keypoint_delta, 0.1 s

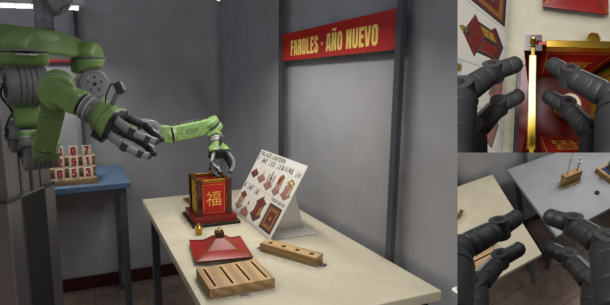R -172 141 946, 85 50 -14, -16 0 -99, 18, tips 18 -17 147, 18 17 146, -18 17 146, -18 -17 147. L -25 382 1760, 21 72 -66, -95 0 -30, 20, tips 18 18 146, 18 -18 147, -18 -17 146, -18 17 146. Base. Camera 576, 0 17 99, 100 2 0

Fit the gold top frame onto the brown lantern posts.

R500500500501500505499500496t500500500i500500500m500499500r500500500 L499488503505500502496500499t500499500i500501500m500500500r500500500 B500500500
